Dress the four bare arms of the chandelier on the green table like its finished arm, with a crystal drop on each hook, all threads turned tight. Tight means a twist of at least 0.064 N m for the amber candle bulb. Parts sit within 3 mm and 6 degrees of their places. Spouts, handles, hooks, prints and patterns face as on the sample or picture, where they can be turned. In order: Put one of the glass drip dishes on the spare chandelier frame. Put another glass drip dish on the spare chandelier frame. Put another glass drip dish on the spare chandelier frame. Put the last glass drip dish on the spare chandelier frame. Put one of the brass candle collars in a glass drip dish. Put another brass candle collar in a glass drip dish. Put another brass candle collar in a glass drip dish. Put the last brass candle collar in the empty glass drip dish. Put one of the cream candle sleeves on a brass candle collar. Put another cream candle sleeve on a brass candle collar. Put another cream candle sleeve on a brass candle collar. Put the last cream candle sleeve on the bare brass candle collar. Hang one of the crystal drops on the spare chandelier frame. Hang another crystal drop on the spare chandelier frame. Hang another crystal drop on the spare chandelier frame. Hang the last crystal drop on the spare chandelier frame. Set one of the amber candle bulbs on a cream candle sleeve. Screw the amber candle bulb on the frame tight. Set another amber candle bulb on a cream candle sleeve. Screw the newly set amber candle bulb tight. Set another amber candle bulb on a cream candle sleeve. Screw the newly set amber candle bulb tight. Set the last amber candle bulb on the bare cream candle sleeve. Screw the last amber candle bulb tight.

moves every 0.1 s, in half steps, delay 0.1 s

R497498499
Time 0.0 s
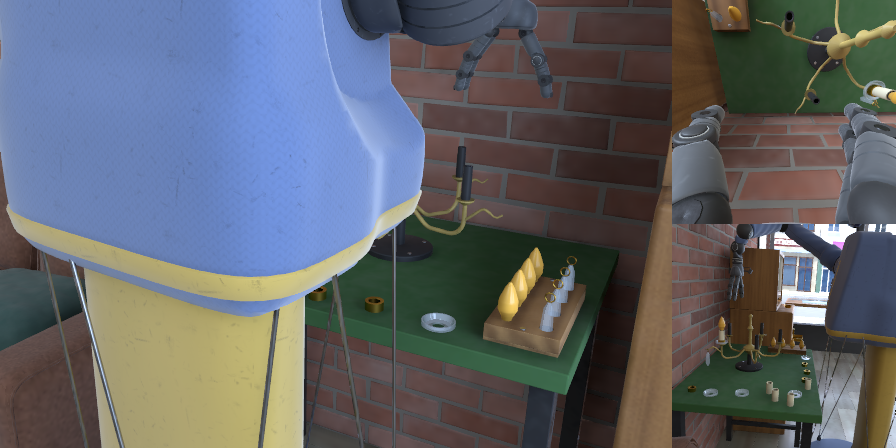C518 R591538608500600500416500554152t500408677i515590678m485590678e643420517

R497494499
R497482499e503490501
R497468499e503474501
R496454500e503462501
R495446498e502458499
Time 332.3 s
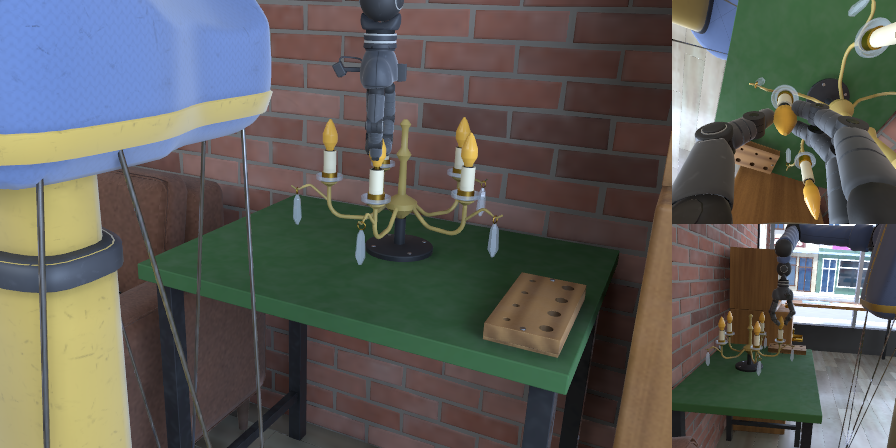C518 R525564567501600499516501599021t500477677i515519678m485521678e607439514

hold
R497498499
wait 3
R497500499t500508497i500495498m500493498
R496502500500496500500t500503499i500498499m500497499
R496502500500486500500t500499500i500501500m500501500
R496502498500474500500t500498500i500502500m500502500
R496502498500452500500t500497500i500504500m500504500
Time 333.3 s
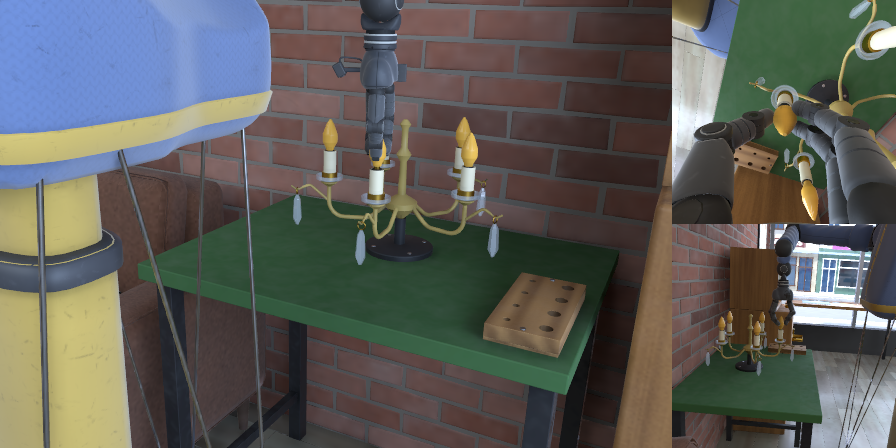C518 R525564567501600499511501599022t500476677i515520678m485521678e607439514

R497500499500430500500t500496500i500504500m500504500e499494498
R497498499498414501500t500495500i500507500m500506500
R499496498498406501500t500497500m500504500
R499496498498404501500e500490496
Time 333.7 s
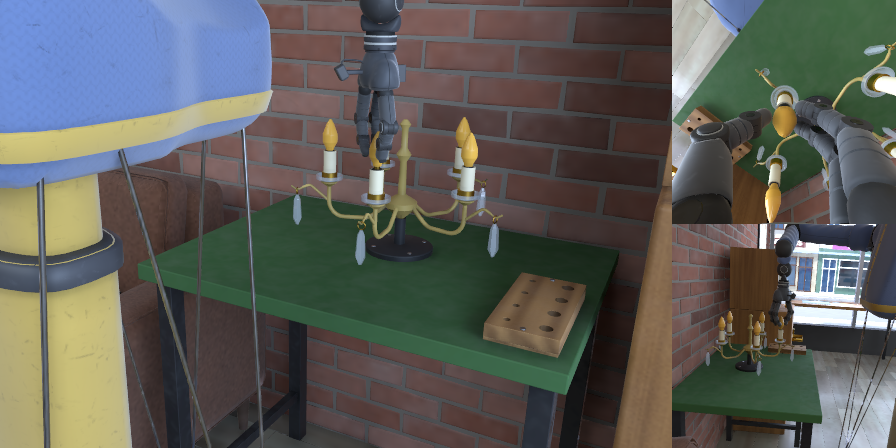C518 R525564567501600499465501594031t500471677i515524678m485526679e607438514

R500496500500404500500
R498498501500404500500
R497498499498404501500e501492497
R498498501498404501500
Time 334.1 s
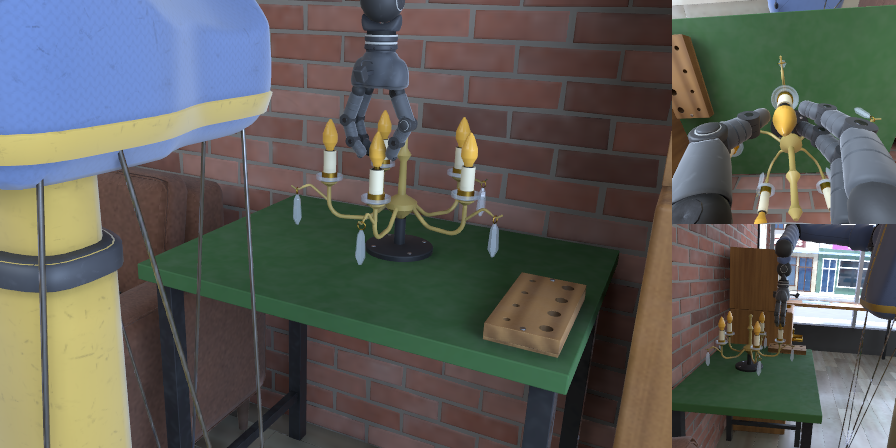C518 R525564567501600500413501549036t500470677i515528678m485528679e606436514

R498498501500404500500e497488499
R498498501500404500500
R498496501498404501500
R498498501498404501500e499490498
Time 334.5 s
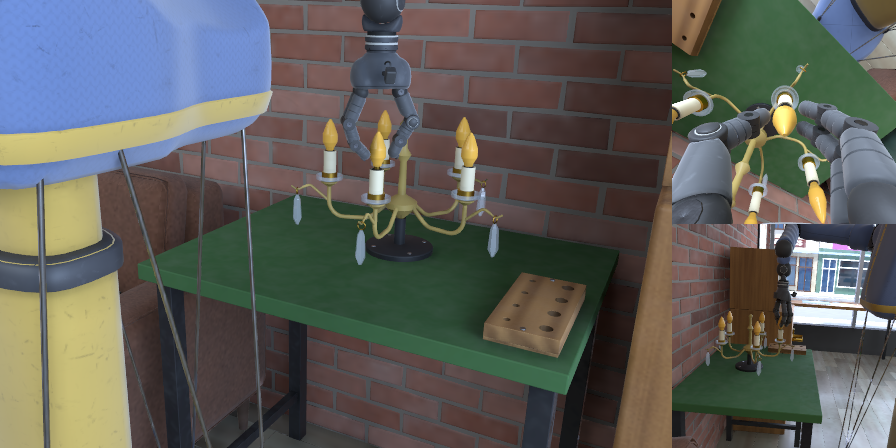C518 R525564567502600500402501481036t500470677i515528678m485528679e605433515

R498498501498404501500
R497496502500404500500
R496498500500404500500e499490498
R496498500498404501500
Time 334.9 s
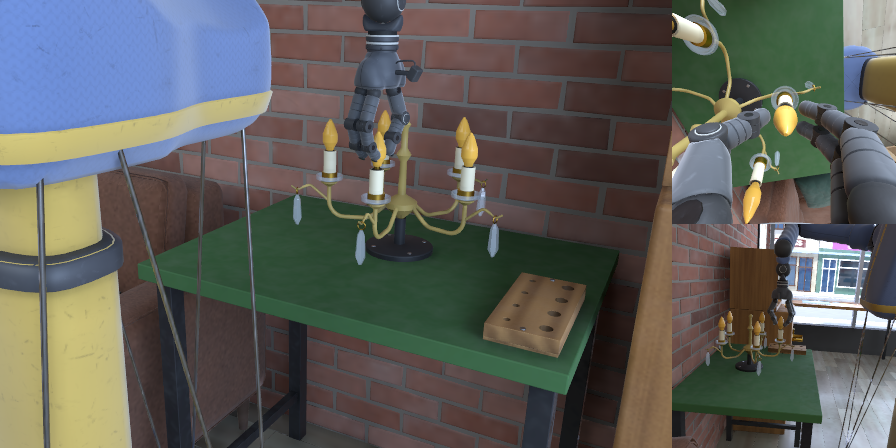C518 R526564567501600499438500422036t500470677i515528678m485528679e605431516

R496496500498404501500e495488503
R496496500498404501500
R496498500500402500500e497490502
R496500500500402500500
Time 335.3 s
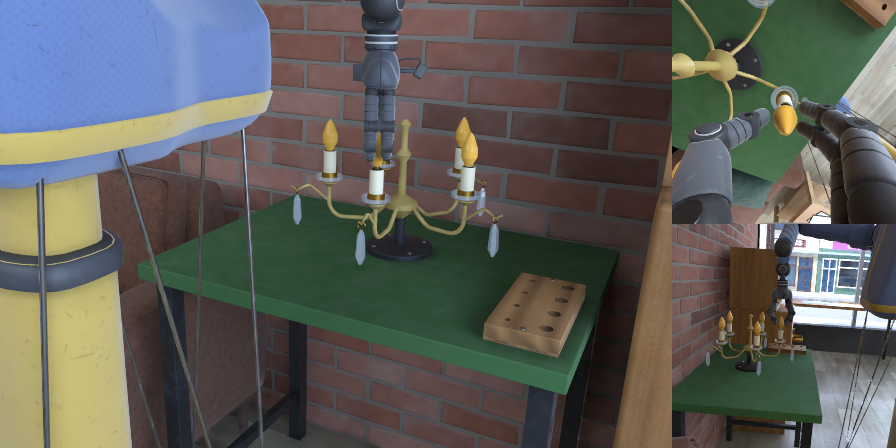C518 R525564568502600499503499400036t500470677i515528678m485528679e603427517

R496498500498400501500e499486498
R496496500498398501500
R495496498498398501500
R495498498498400501500e497490502
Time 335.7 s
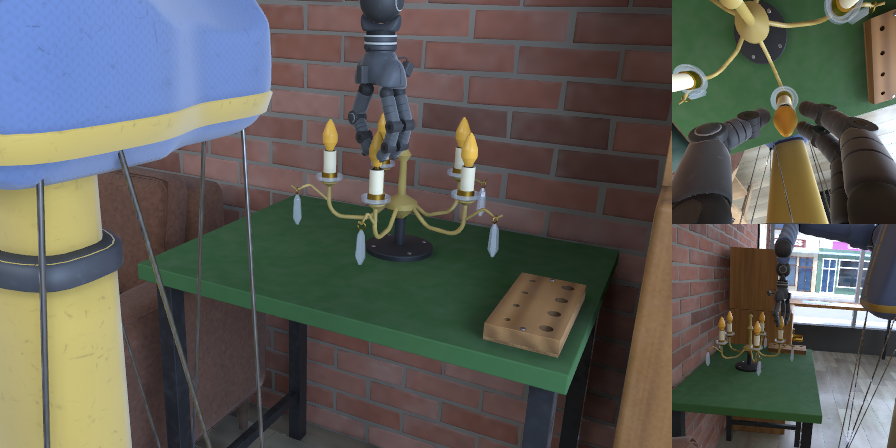C518 R525564568502600499570498428036t500470677i515528678m485528679e602425518

R496498498498400501500
R496498500499400503500e498486497
R496498498499402503500
R496496498500416500500
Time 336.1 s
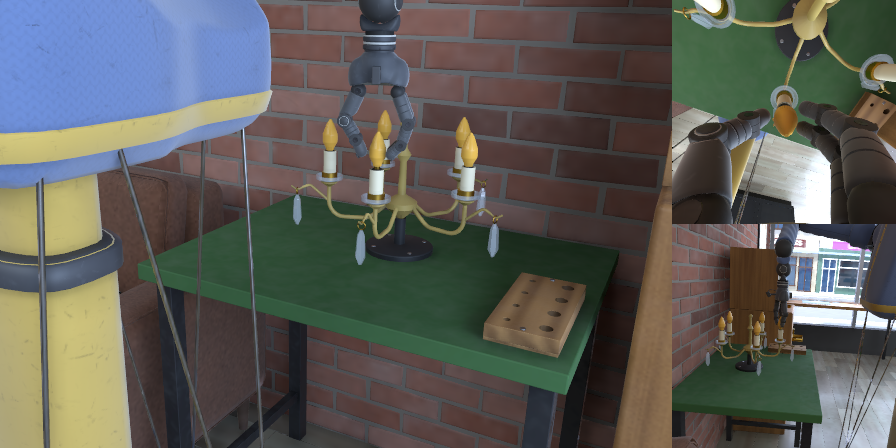C518 R524564568501600499600499493036t500470677i515528678m485528679e600422519

R496496498500436500500
R496498500500466500500
R497498499500488500500
hold
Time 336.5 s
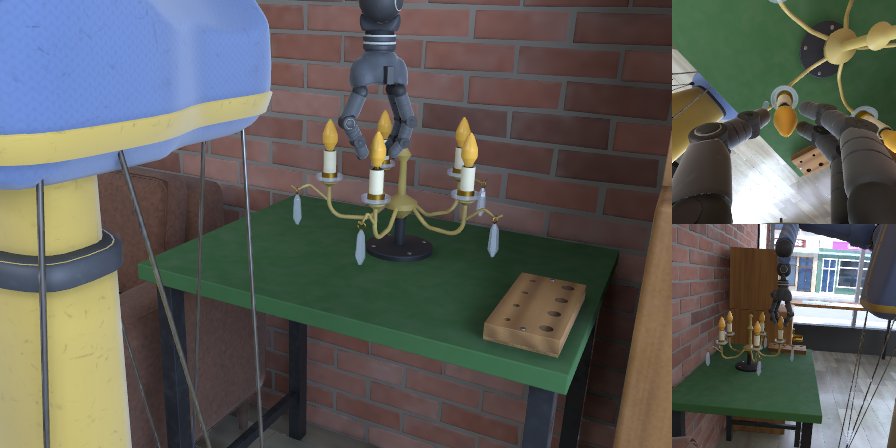C518 R524564567501600500592499540036t500470677i515528678m485528679e600420520

hold
R497498499500504500500t500505499i500496500m500495499
R496498500500508500500t500506499m500494499
R496498500500512500500t500505500i500496501m500494500
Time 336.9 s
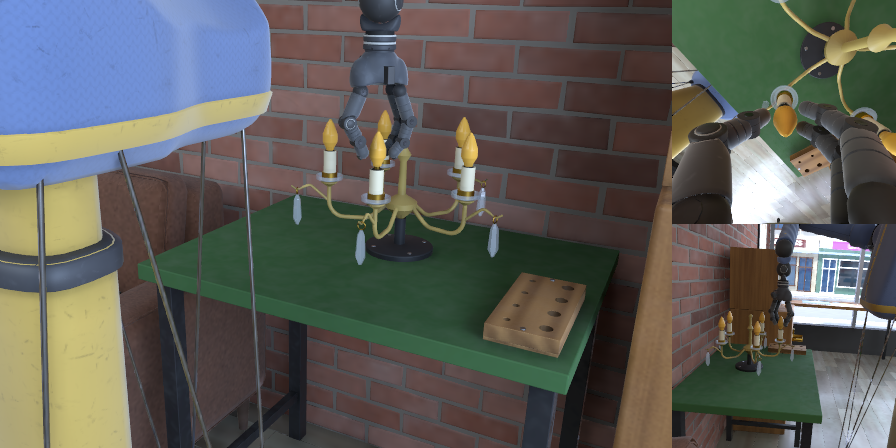C518 R525564567501600500592499540035t500471677i515528678m485528678e600420519

R497498499500518500500t500504500i500496500m500495500e501500497
R497498499500534500500t500504500i500495500m500501500
R497498499501554497500t500499500i500494500m500501500
R498498501501574497500t500499500i500495500
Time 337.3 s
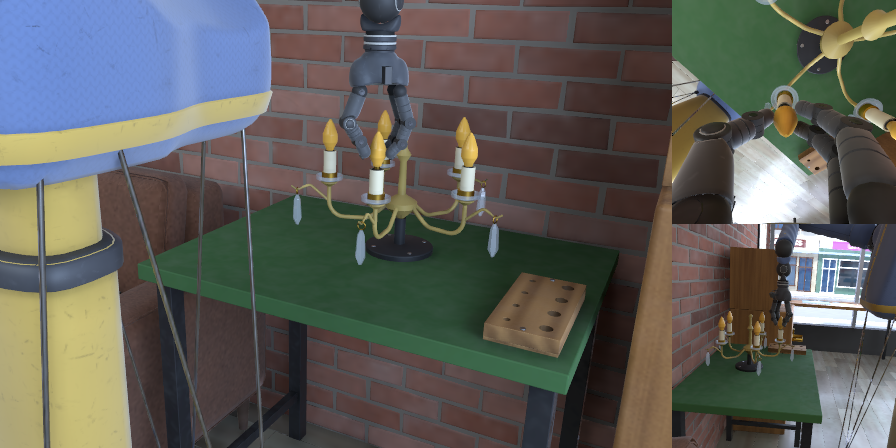C518 R524564567501600499597499525025t500476677i515523678m485523678e600420519

R498498501502590499500t500502499i500499499m500498499e510516490
R500498500502598499500t500507498i500498498m500495498
R499498498502598499500t500510497i500496498m500493498e508516491
R497498499502598499500i500494498m500493498
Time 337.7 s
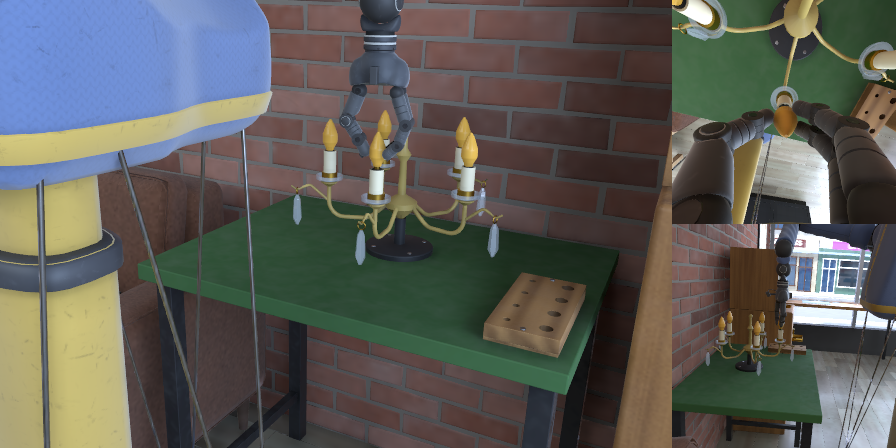C518 R525564568502600499593498465023t500476676i515520678m485523678e601423519

R497498499502598499500
R499498498500598500500e508514491
R499498498500598500500
R496498498501598497500
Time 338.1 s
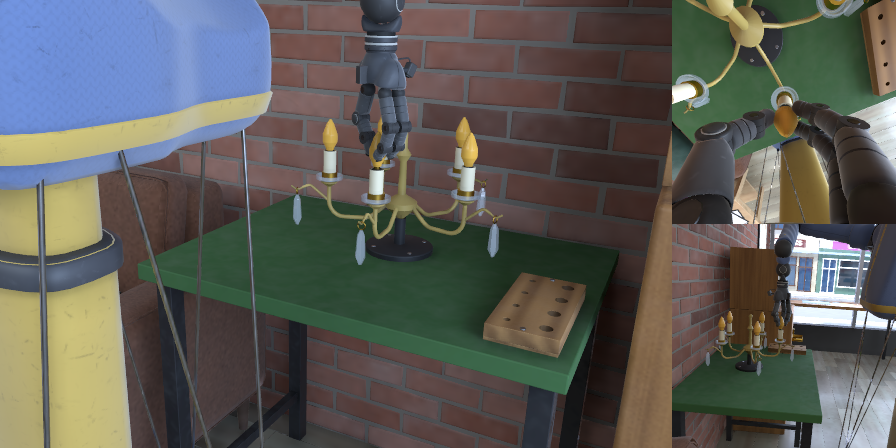C518 R525564568501600499547499412021t500477676i515519677m485523678e603426517

R496496498501598497500e508516493
R496498498502598499500
R496498498502598499500e507514492
R496496498502598499500
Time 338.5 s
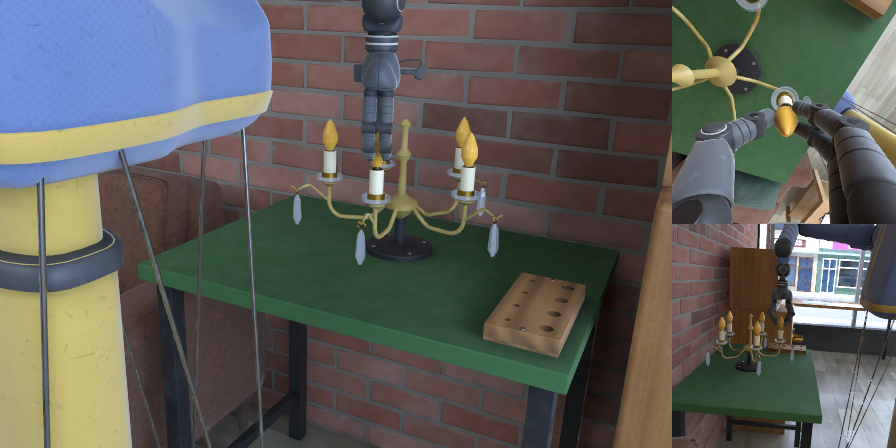C518 R526564568501600499477500403021t500477676i515519677m485522677e604429516

R496498498502598499500
R496498498500598500500e509514488
R496496498500598500500
R495498498501598497500
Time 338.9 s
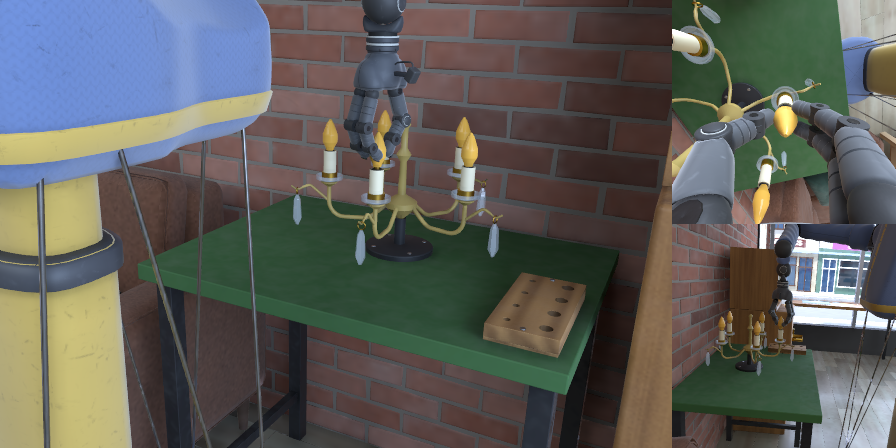C518 R526564567501600499419501442021t500477676i515519677m485522677e605432515

R495498498501598497500e503514498
R495496498502598499500
R495498498502598499500
R495498498502598499500e505512493
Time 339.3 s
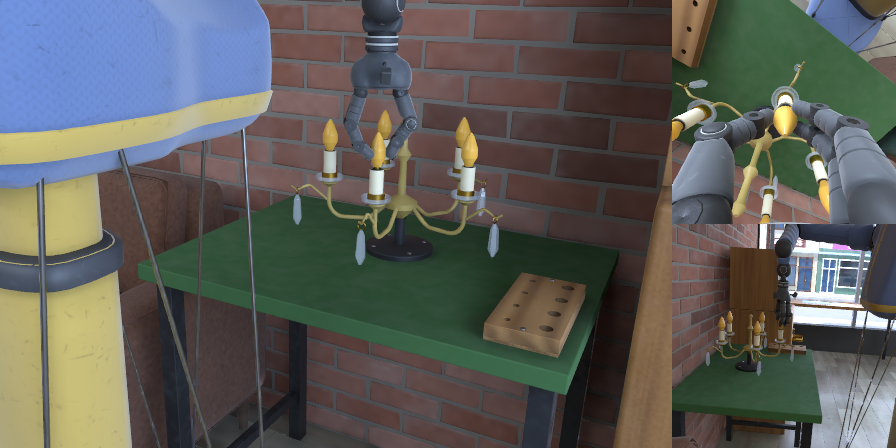C518 R525565567501600499400501510021t500477676i515519677m485522677e606434515

R495498498502598499500
R496498500501598497500
R496498500499598498500e506514494
R496498500502598499500
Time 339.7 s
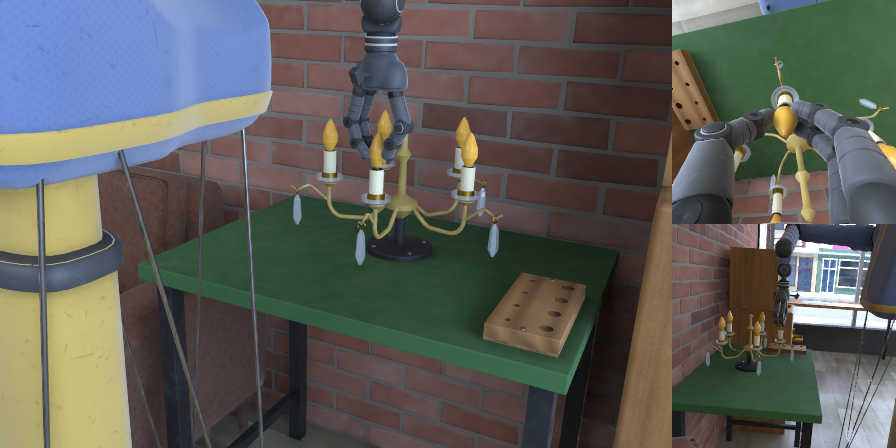C518 R525565566502600499432502573021t500477676i515519677m485522677e606437514

R496496500502598499500t500509497i500496499e503512494
R496496500502588499500
R496498500502570499500
R496498500500546500500
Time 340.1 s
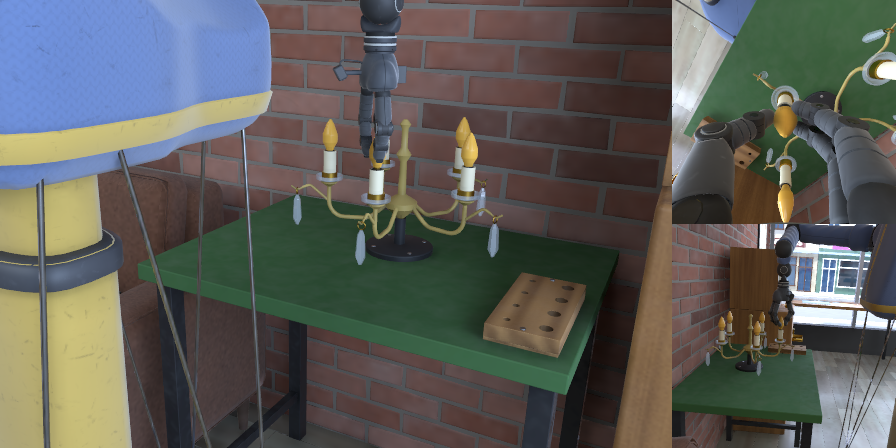C518 R525565567501600499494501600021t500477676i515519677m485522677e607439514

hold
hold
Ri500496499m500495499
Rt500504499i500498500m500497500
R497496499499496498500t500499500i500501500m500501500
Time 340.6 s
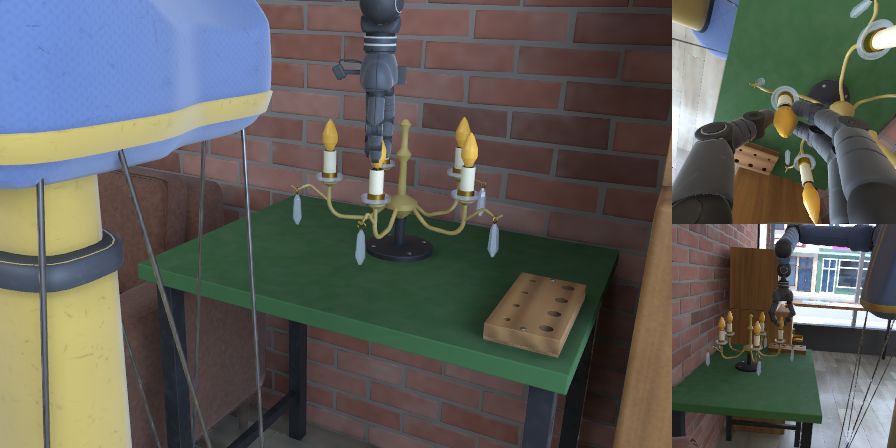C518 R524565567501600499514501599021t500477676i515519677m485522678e607441514

R497498499500488500500t500498500i500502500m500502500e499494498
R497498499500474500500t500497500i500503500m500503500
R499498498500450500500t500496500i500504500m500504500
R499498498500430500500t500496500i500506500
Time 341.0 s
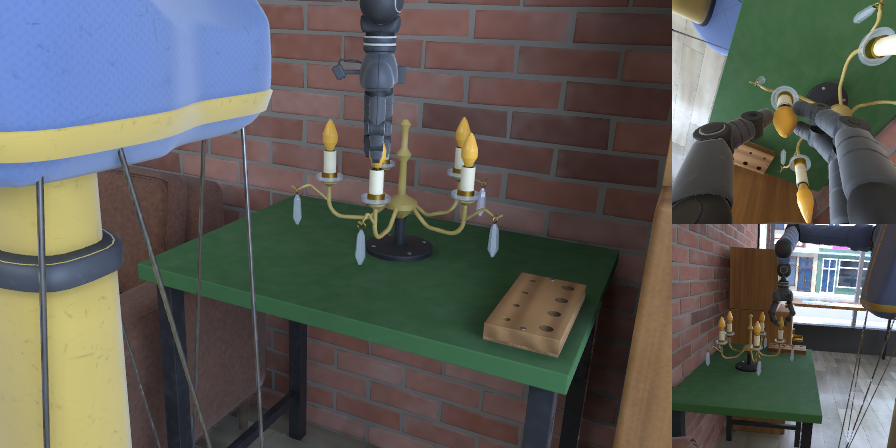C518 R524565567501600499505501600026t500474677i515521678m485524678e607439514

R499498498498416501500i500505500e502492495
R499498498498408501500i500504500
R497496499498404501500
R498496501500404500500e499488498
